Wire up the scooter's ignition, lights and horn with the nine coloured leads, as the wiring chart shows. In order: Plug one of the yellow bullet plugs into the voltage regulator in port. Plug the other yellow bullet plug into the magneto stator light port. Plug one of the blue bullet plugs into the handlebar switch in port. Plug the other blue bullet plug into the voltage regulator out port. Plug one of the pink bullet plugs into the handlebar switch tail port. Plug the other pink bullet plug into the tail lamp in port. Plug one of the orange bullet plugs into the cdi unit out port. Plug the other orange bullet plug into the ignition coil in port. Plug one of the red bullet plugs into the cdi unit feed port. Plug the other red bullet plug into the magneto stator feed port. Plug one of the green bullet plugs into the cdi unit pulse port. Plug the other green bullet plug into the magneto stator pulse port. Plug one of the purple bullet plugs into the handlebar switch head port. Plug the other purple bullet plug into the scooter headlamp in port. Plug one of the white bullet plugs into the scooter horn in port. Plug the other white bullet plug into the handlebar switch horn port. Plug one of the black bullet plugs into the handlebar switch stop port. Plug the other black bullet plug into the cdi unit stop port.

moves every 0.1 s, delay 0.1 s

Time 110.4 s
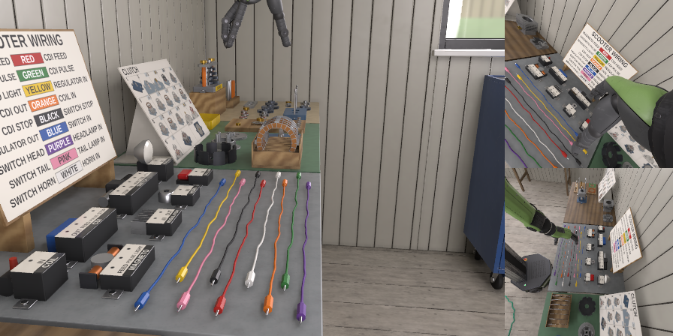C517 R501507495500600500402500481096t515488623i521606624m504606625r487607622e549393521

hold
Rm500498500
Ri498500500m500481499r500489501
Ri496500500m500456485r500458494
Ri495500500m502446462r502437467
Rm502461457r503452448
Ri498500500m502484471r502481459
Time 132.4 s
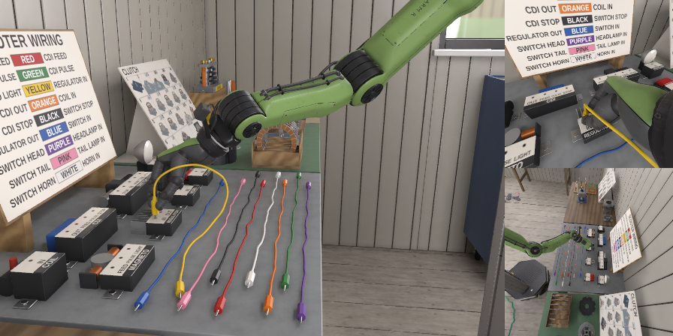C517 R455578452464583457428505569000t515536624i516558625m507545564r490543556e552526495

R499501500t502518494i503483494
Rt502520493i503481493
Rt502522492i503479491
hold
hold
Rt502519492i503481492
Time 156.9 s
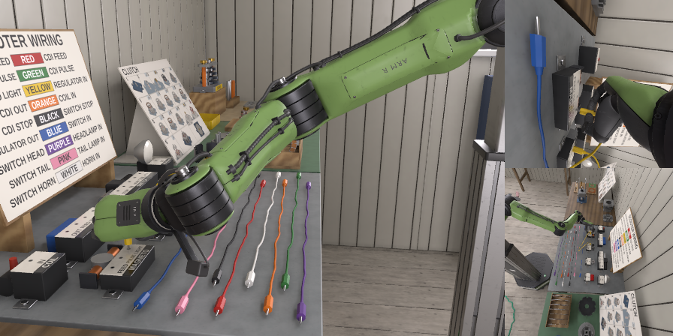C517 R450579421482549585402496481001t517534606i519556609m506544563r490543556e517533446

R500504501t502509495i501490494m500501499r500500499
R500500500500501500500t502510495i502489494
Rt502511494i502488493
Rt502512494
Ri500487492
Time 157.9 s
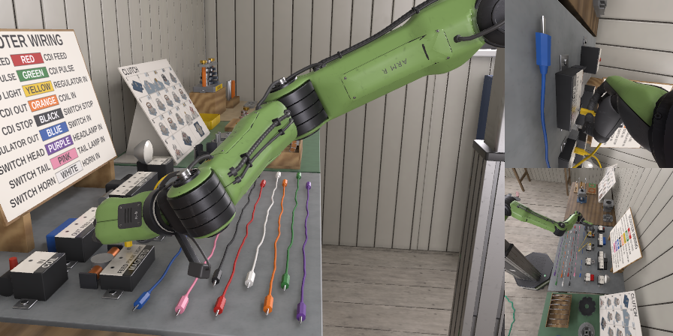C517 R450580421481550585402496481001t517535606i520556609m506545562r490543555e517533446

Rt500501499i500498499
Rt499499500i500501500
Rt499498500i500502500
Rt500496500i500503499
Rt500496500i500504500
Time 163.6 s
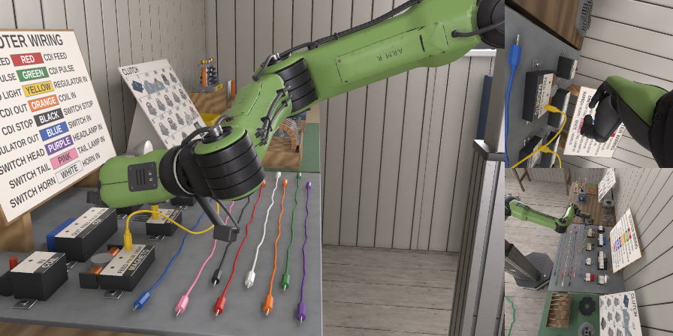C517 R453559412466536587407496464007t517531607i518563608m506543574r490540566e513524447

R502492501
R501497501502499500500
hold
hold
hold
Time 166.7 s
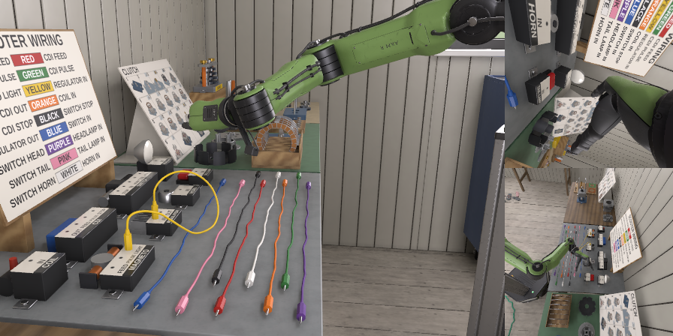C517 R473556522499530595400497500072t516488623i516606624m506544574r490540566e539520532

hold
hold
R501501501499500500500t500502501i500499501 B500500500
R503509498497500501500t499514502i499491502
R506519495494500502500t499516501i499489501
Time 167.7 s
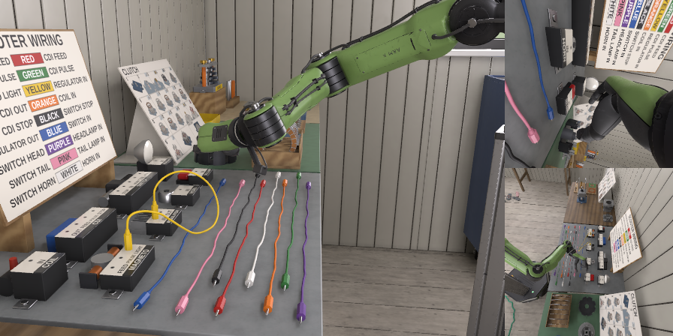C517 R477572517497547588400492501035t515513624i515583625m506544574r490540566e543527533

R507518495493500501500t500509500i500488500
R504511497496500501500t500508500i500488500
Rt500508500i500495500
Rt500503500i500495500
Rt500503500
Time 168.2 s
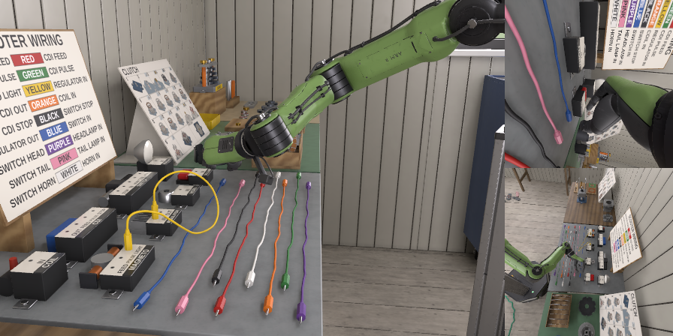C517 R480579515496554584400491501013t515528624i515567626m506544574r490540566e545531533

Rt501507498i501490498m500500499r500500499
R500501500t500502500i500498500m500499500r500500501
R500508503499499500500r500500501
R500516506498499499500
R501520507498499499500
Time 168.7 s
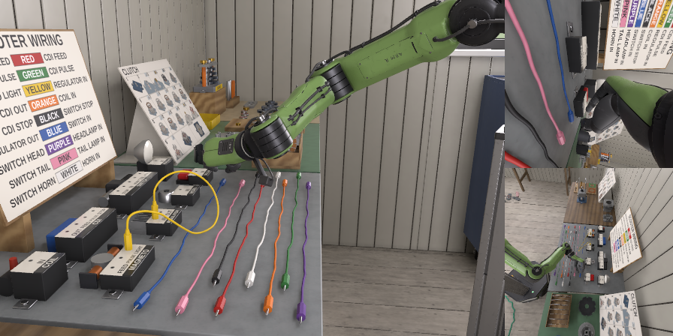C517 R480581516496555583400491500007t515530624i515562626m506543574r490540567e546531533

R500519506497499499500i500501500r500500499
R500515503497499499500
R500511501498499499500
R500506500
hold
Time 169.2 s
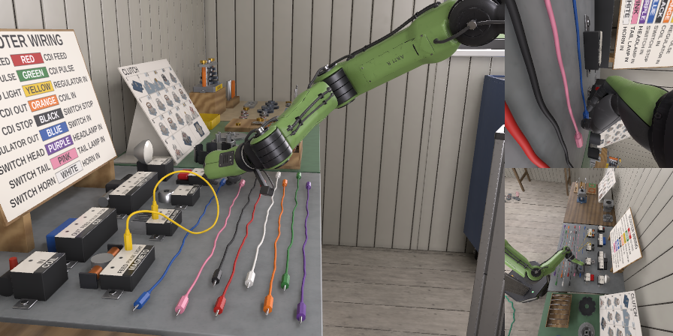C517 R480589518496559581400494499008t513530624i515563626m506543574r490540566e548534534

Rt503499500
Rt503504500i500496500
Ri500495500
R500501500500500500500i501494500
Rt502505500i501493500m500501500
Rt502505500i501492499
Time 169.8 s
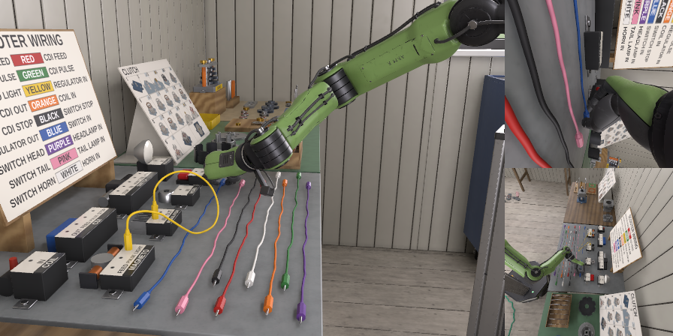C517 R480589518496559581400494499003t513533624i515560626m506543574r490540566e548534534

Rt502505500i501491499
Rt502504499i501492498
Rt502509497i502487495m500500497r500500498
Rt503515495i503483493r500500497
Rt504516494m500500497r500500497
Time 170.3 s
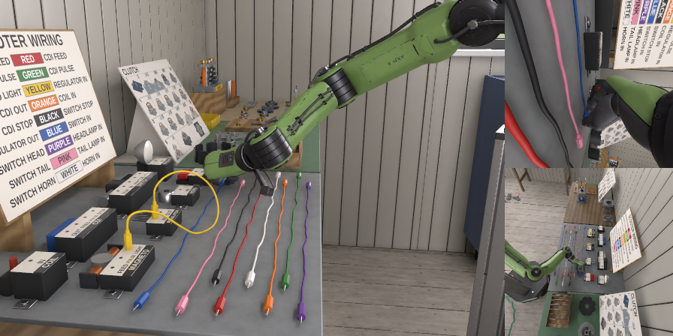C517 R480589518496559581400494499001t513535625i516557627m506544573r490540565e548534534

Rt503517494i503482493m500500497r500500497
R501498501501500500500t503516495m500500497r500500497
R500494500502501500500
R500488500503501501500t503513496i503484495m500500497r500501497
R500483499503501502500t502510498i502489497m500500497
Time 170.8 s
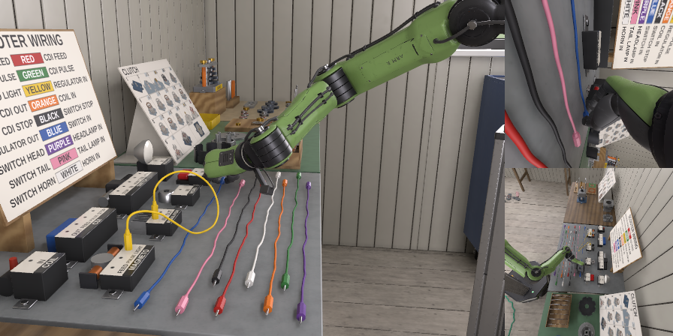C517 R480587518496557582400494500000t514535624i516556626m507544568r490540560e548533534

R500476499505501503500t502509498i502491497m500500497r500501498
R500474499506502503500i501491497r500501499
R501483500
R500493500
hold
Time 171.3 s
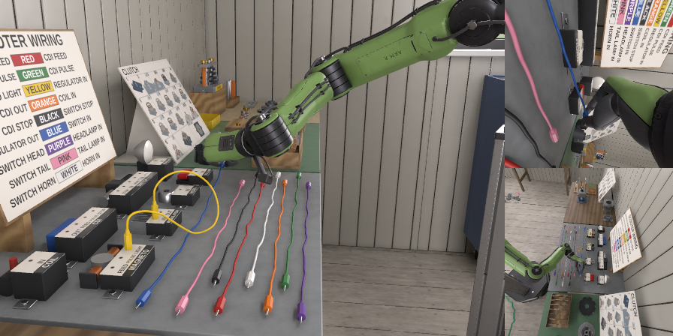C517 R480577518496551586401489501001t514534625i516556626m507544565r490542557e545529534

hold
R504510497497499499500
R507521495495498497500
R506525499495498497500
R502523503496499498500t501508498i501493498
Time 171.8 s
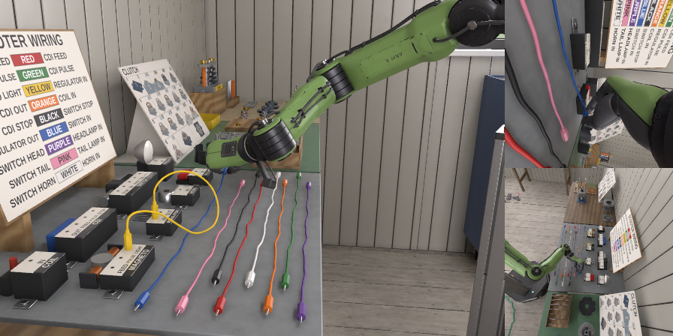C517 R481583517496555583400492500001t514534625i516556626m507544565r490542557e546531534

R500515503497500499500t500503499i500498499
Rt500499500i500501500
Rt500498500i500502500
Rt500497500i500503500
Rt500496500i499504500
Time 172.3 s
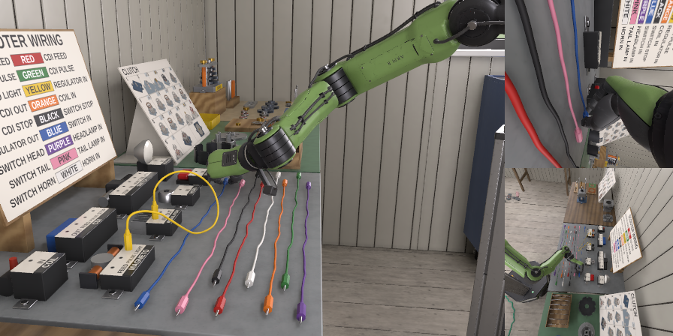C517 R481588518496558581400493500004t514532625i516558626m507544565r490542557e548533535

R500500500t501496499i499507499m500500502r500499504
Rt501499499i499504499r500499505
Rm500499507r500499506
Rr500499504
Rm500500505r500499503
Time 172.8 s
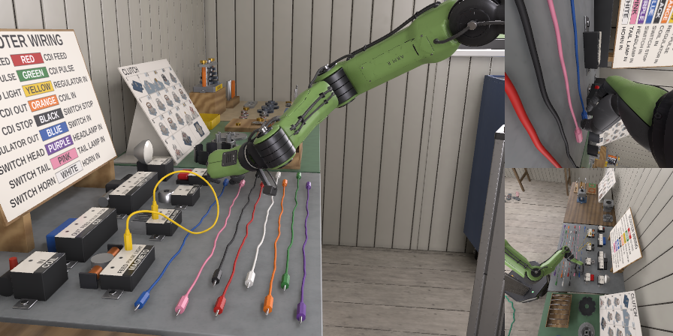C517 R481588518496558581400493500009t514529624i515564625m507543570r490541563e548533535

R500496500501500500500
R500491499502500501500m499501502r500500501
R500480494503501502500
R501473489503501502500m500500501
R501480492
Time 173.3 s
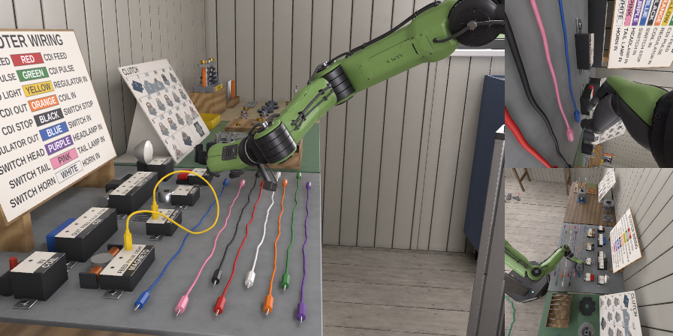C517 R481582516496555583400491500010t515529624i515564625m506544574r490540566e547532535

R500492497501500500500
hold
R500500501
R501502501
R501508504
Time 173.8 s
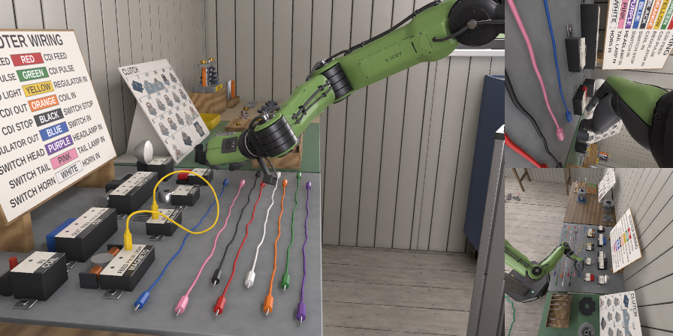C517 R481579515496554584400491500009t515529624i515564625m507544574r490540566e546531534

R501515507498499499500
R500520508498499499500
R500520506497499498500
R500516503497499498500
R500511501
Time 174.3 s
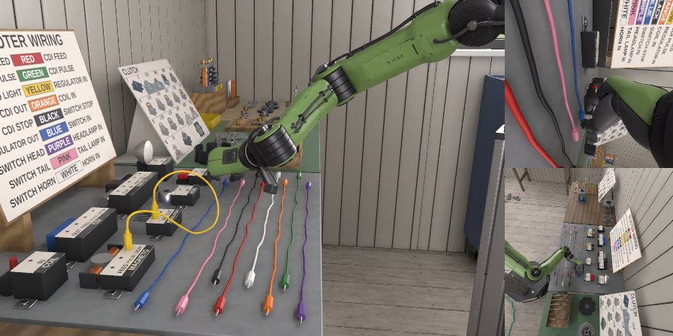C517 R482587518496557582400493499009t515529624i515564625m507544574r490540566e548532535

hold
R500502500499500500500
Rt503500501
R500501500t503504501i501495500
hold
Rt503506500i501494500
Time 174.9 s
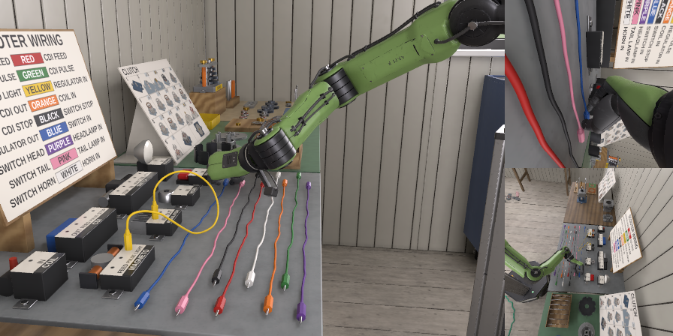C517 R482589518496558581400494499008t512530625i515563626m507544574r490540566e548534535

Rt503508500i501493500
Ri501492499
Rt502507499i501491499
Rt502506498i501492498
Rt503511496i502487495m500500497r500500498
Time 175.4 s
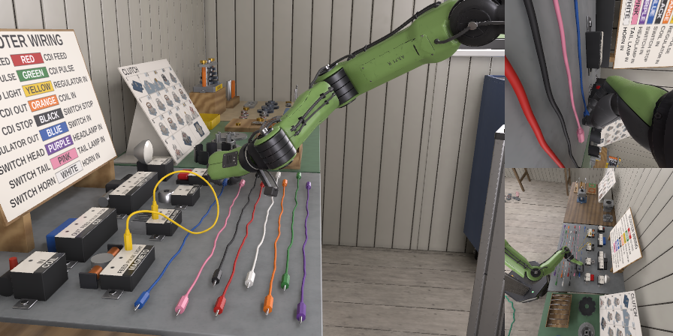C517 R482589518496558581400494499001t513536625i515559627m507544574r490540566e548534535

Rt503516494i503482493r500500497
Rm500500497r500500497
R501500500m500500497r500500497
R501496500501500500500i503481493m500500497r500500497
R500490500502501501500t503515495m500500497r500500497
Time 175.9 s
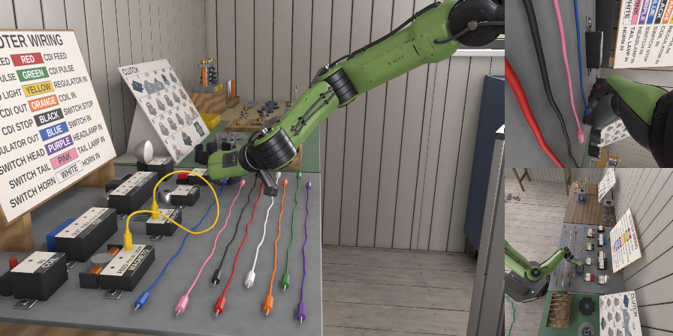C517 R482589518496558581400494499000t513537624i516559626m507544570r490540562e548533535

R500485500503501502500t502511497i502487496m500500497r500501497
R501480499504501502500t502508498i502491497m500500497r500501497
R500474499506502503500m500500497
R500478500505502502500m500501498r500501499
R500488500t502510497r500501500
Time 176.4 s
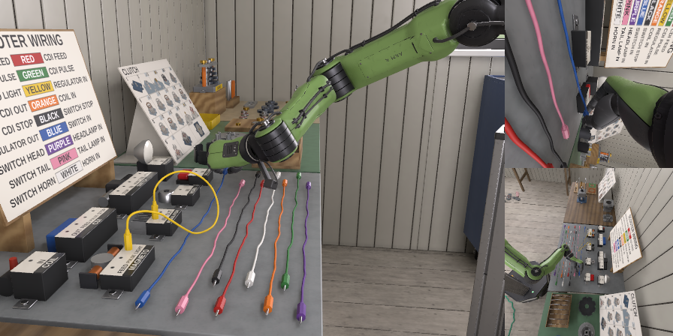C517 R482580518495553585400490501000t514535625i516558626m507544566r490541557e546529535

hold
hold
hold
R497494498498502504500
R493488496496505507500
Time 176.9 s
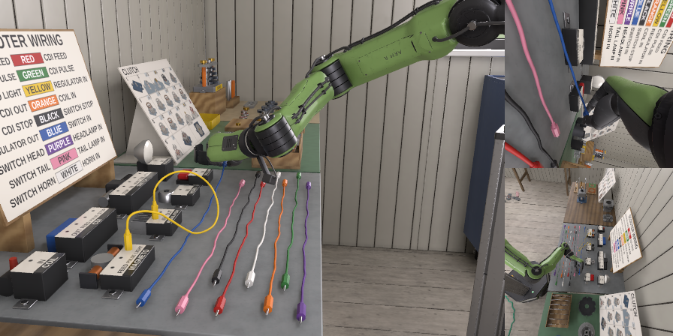C517 R482577518496551586401489501001t514536625i516558626m507545565r490542557e545528535

R489483493493507509500
R487481492492508511500
R486480492491508512500
R485482491490507513500
R484484491489507513500
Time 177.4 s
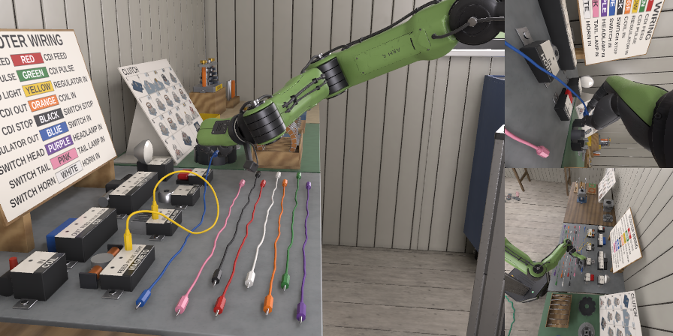C517 R476569514496561579405474516001t514536625i516558626m507545565r490542557e542528531

R484486491488506512500
R484488490488506512500
R484490490487505512500
R484491490487505511500
R485492491487505511500
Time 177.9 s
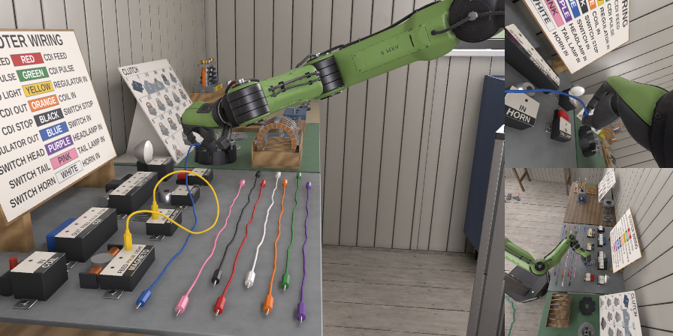C517 R467563508489576564415459534001t514536625i516558626m507545565r490542557e539528527

R485493491487505511500
R485493490487505511500
R484493490486505510500
R484493490486505510500
R484494490486505510500
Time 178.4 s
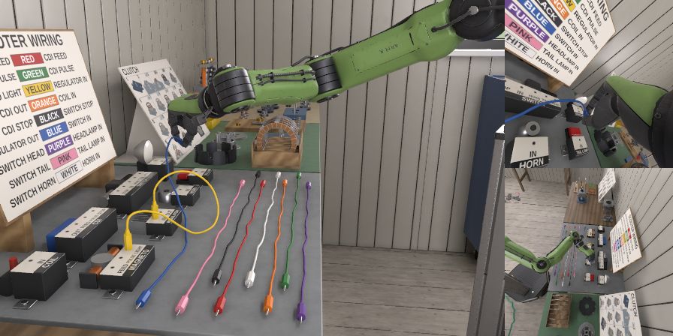C517 R458559502479587545428455553001t514536625i516558626m507545565r490542557e537529522

R485495490486506510500t502512497i501489497
R485496490486506510500t502510497i501491497
R484496490486506509500t502511496i501489496m500500499
R485497490486506509500t502513496i502487496r500501499
R485497490485506509500t502512497i502489497m500500499
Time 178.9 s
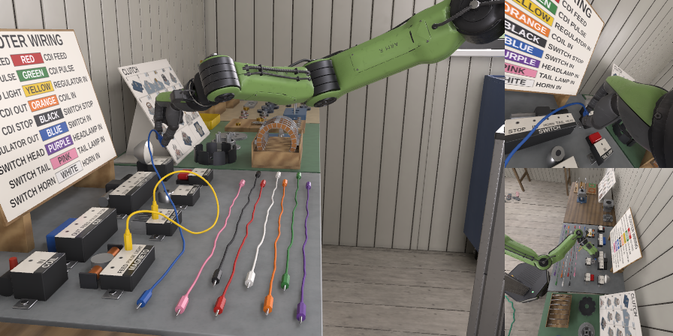C517 R449557496467592524442461572001t514536625i516558626m507545564r490542557e535530516

R485498490485506508500t502513496i502488496m500500499
R485500490485506508500t502512496i501489496
R485502490485507508500t502513496i501488496
R485503491485507507500t502515495i502486495r500500499
R486505491485507506500t503516495i503485495
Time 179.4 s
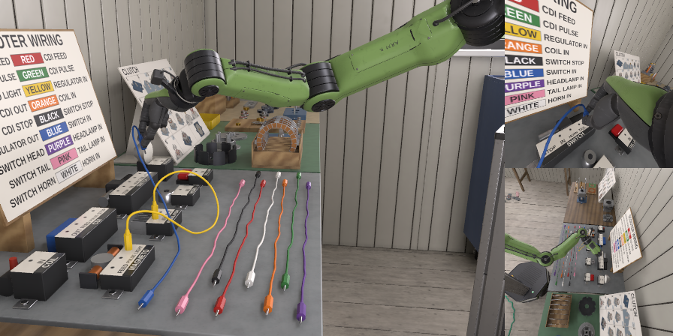C517 R440556490455589503457476587001t514536625i516558626m507545563r490543556e533532509

R487506491486507506500t503517494i503483494
R488508491487507505500t503515495i502486495
R489511492488506504500t502510497i501490497
R493517495492503503500t502509497i501492497r500500501
R497523498496501501500m500500501
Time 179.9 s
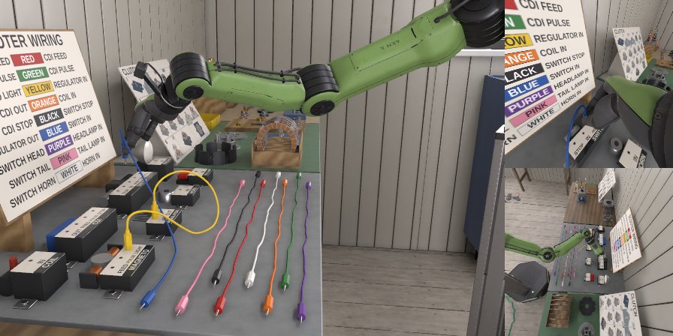C517 R433560485447584487470496595000t514536625i516558626m507545563r490543555e532532500

R500522500498499500500r500499502
R500516500m500499502
R500509500
hold
R501500500
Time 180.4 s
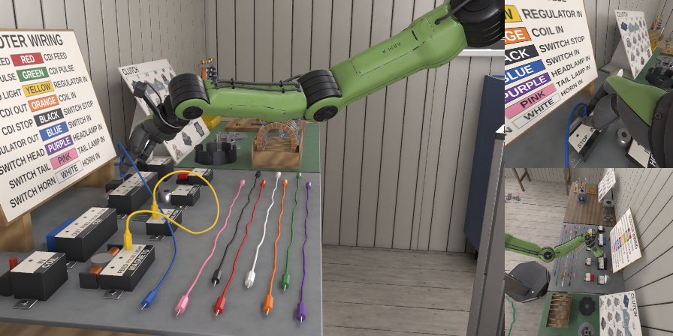C517 R432570484446583483470500595000t514536625i516558626m507544565r490542558e533535499

hold
hold
hold
hold
hold
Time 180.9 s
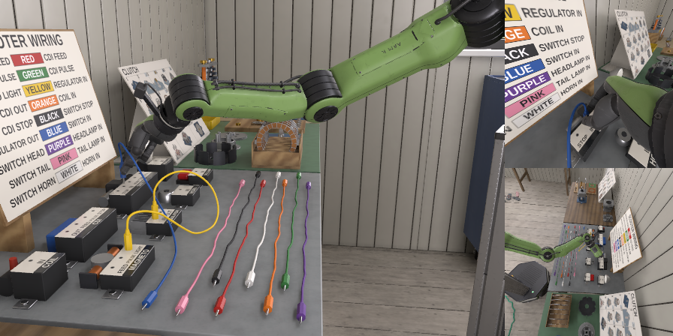C517 R432570484446583483470500595000t514536625i516558626m507544565r490542558e533535499

hold
hold
hold
hold
hold
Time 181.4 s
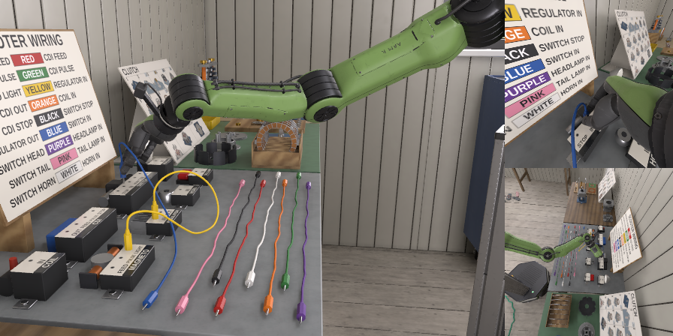C517 R432570484446583483470500595000t514536625i516558626m507544565r490542558e533535499

hold
hold
R500502500501498501500
R500505500501497502500
R500506500
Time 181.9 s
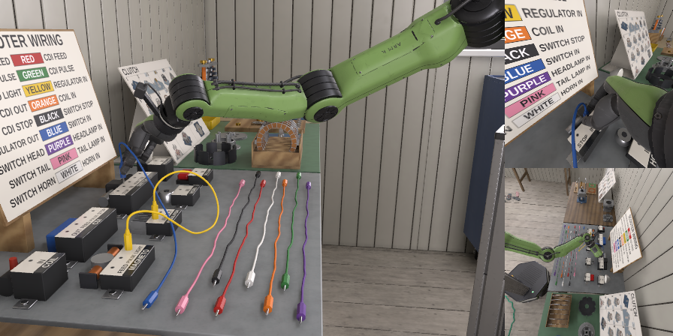C517 R432570484446582483469499595000t514536625i516558626m507544565r490542558e533536500

R500505499500499501500
hold
hold
hold
hold
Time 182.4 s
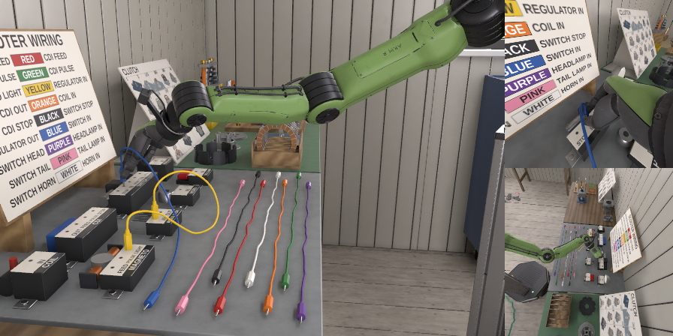C517 R432572484445582482467498594000t514536624i516558626m507544565r490542558e534537501

hold
hold
hold
hold
hold
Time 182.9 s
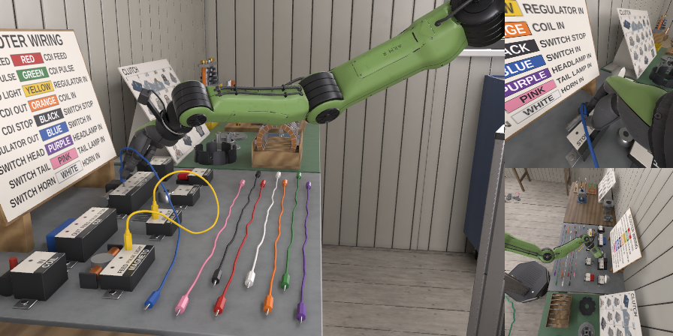C517 R432572484445582482467498594000t514536624i516558626m507544565r490542558e534537501

hold
hold
R501502500t501511497i502489497
R501505500i502488496m500501499r500501499
R501507500500499500500t501513496i502486496m500501498
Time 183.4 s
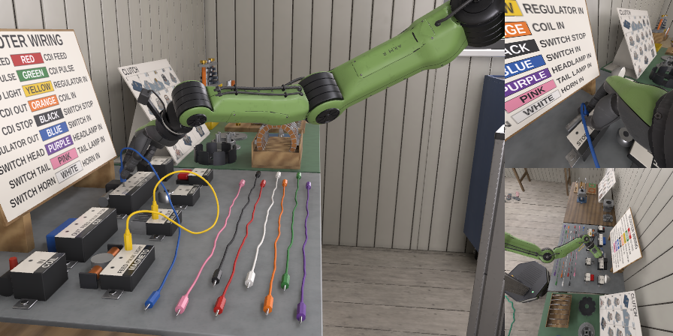C517 R432572484445581482467498594000t514536624i516558626m507544565r490542558e534537501

R500507500t502515495i502484494
Rt501518494i502483494r500500499
R499502501t502520493i502481492
R500501501t502522492i503479492
Rt503524490i504477490
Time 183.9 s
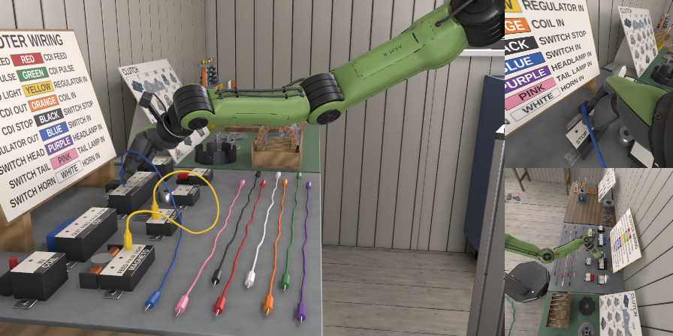C517 R432573484445581481466498594000t513536625i516557626m507545563r490543556e535537501

R500501500m500500499
hold
Rt504522491
hold
hold
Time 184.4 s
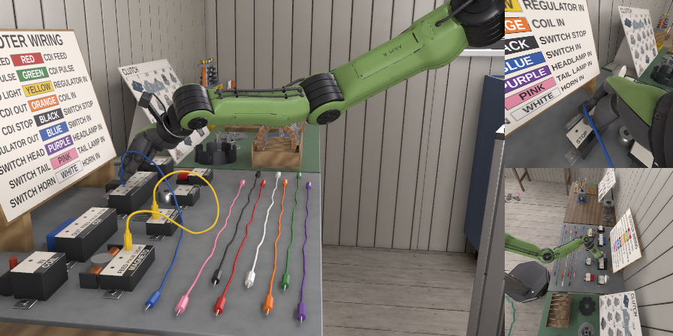C517 R432573484445581482466498594000t512538624i519557626m507545562r490543556e534537501

hold
Rt506522491
Rt506521492
Rt503510497i500489496
Rt499500500i500501500
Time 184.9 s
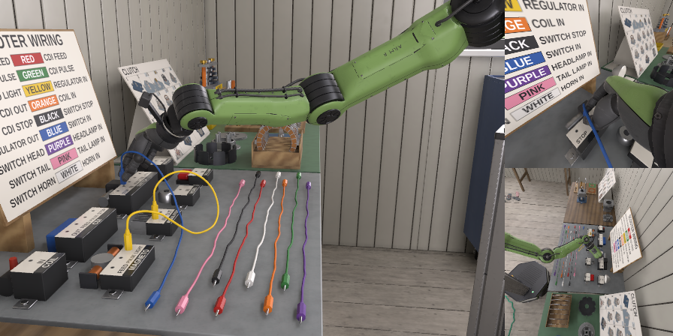C517 R432573484445581482466498594000t513537624i519557626m507545562r490543556e534537501

Rt499498500i500501500
Rt499497500i500502500
Rt500497500i500503500
Rt501495500i499505499m500499503r500499503
Rt502496500i497503499m500499506r500498506
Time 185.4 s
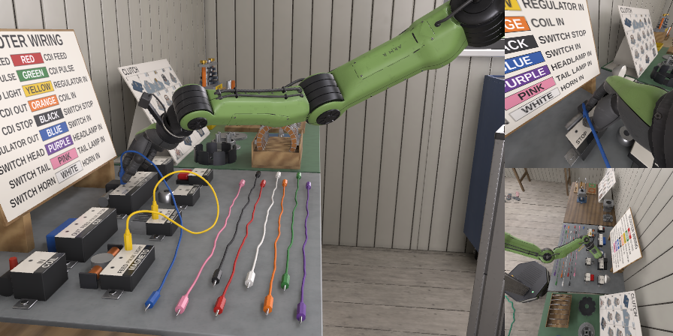C517 R432574484445582482466498594004t512534624i519561627m507545562r490543556e534537501

Rt502498500m500500506r500498506
Rt502500500i498500500m499500506r500499505
Rm500500502r500499504
Ri499499500m500500502
Rm500500502r500500502
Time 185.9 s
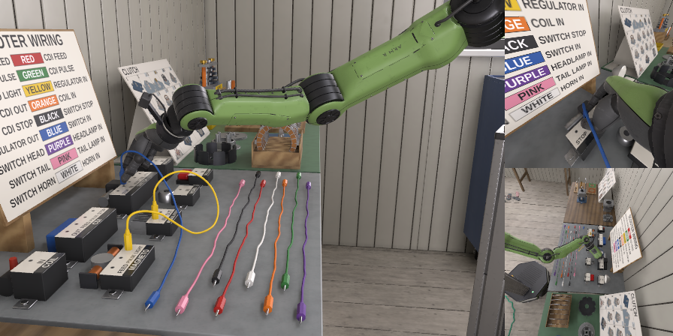C517 R432574484445581482466498594008t515531624i516564626m506544570r490540564e534537501

hold
Rm500500502
Rm500500502
R500499500
R499498500499501500500i500498500
R499497500t500505500i500493500
Ri501493500
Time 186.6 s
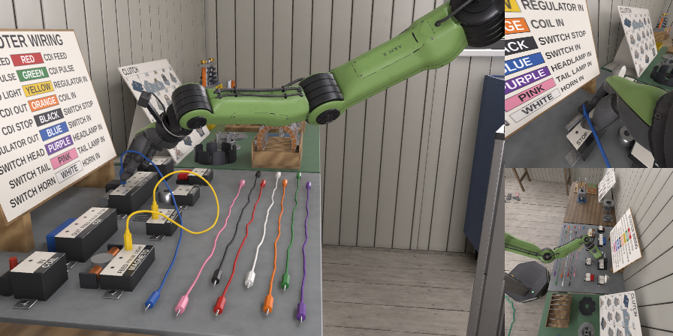C517 R432573484445581481467499594007t515531624i515562626m506544574r490540566e534537501

Rt500505500i501493499
Rt501501500i501496499
Rt502515495i503483494m500500498r500500498
Rt503528488i505472486m500500497r500500497
Rt504534483i507466481m500500497r500500497
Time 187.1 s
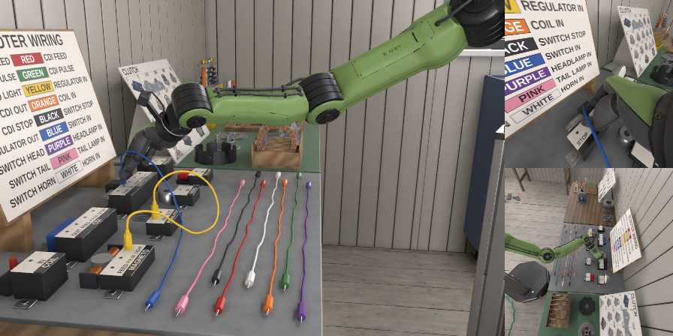C517 R432573484445581482467499594001t515534624i516556626m506544573r490540565e534537500

Rm500500497r500500497
R501501500t505534484i507466481m500500497r500500497
R501503500m500500497r500500497
R501506500m500500497r500501497
R501508500500499499500
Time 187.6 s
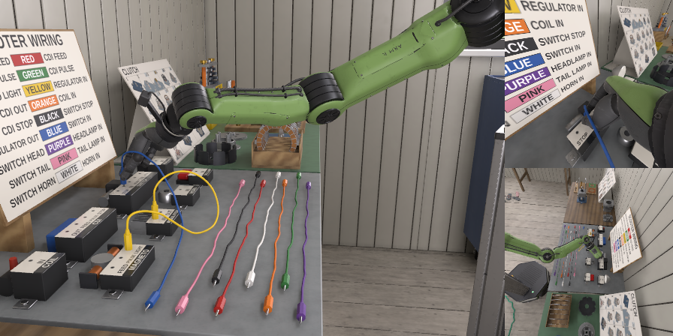C517 R432573484445581481467499594000t515536624i516556626m507544568r490540560e534537501

R501510500t505534483m500500497r500501497
R501513499500499499500
R501515499500499499500m500500497r500501498
R501515500
R500513500
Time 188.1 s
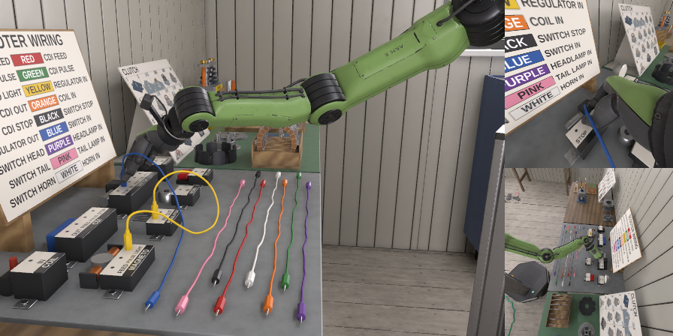C517 R432575484444581480465499594000t516536624i516556626m507544564r490542556e535537501

hold
hold
hold
R500504500
R499498500501502498500
R499496500
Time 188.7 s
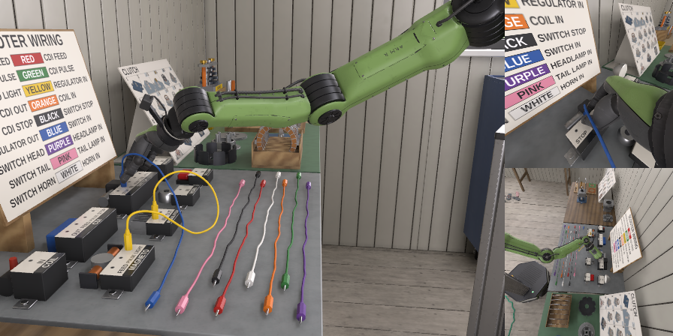C517 R432575484445581481465499594000t515536624i516556626m507544563r490542556e535537501

R500496500t503526489i505473487m500501500r500501500
Rt502509497i502490497m500501500r500501500
Rt501499500i500501500m500499500r500499500
Rt501498500i499502500m500499500r500499500
Rt501497500i499503500
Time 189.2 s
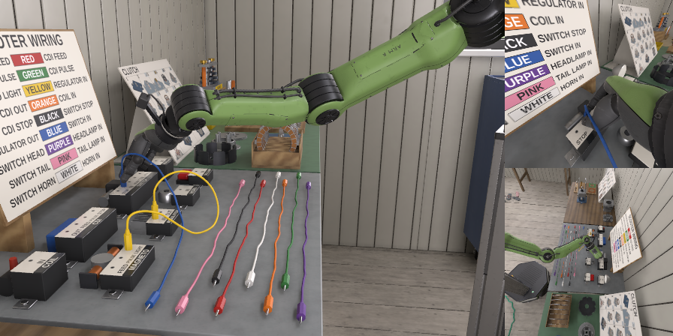C517 R432574484445582482467499594002t514534624i516558626m507544563r490542556e534537500

Rt501497500i499503500
Rt501496500i500505499m500499505r500499504
Rt500499500i500503499m500499504r500499505
Rm500500508r500500506
Rr500499506
